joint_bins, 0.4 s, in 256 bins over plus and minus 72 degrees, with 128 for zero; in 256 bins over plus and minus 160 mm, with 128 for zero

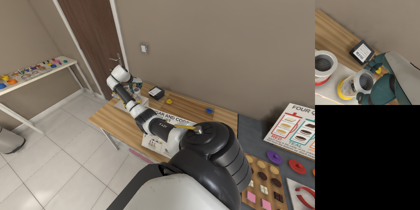R joints 46 11 64 -28 -98 67, 575 -427 258, 0 0 -100, 16 -99 0, 50, tips 15 16 124, 24 81 126, 6 82 125, -10 43 56, -22 42 51. Torso joints 455. Base. Head -49 47. Camera 45 -64 757, 45 -51 -73, -75 -66 0

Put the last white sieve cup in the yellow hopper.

128 128 126 128 129 129 94 128 128 128 128 128 128 128 128 128 128 128 128 128 128 128 128 128 128 128 128 128
